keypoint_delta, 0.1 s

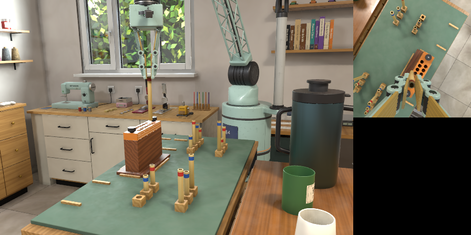R -106 69 1166, 0 100 -5, -100 -1 -3, 14. Base. Camera 453, -1 20 98, 100 3 0

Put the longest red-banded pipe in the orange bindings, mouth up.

R500494545496500505509500505 B500500500
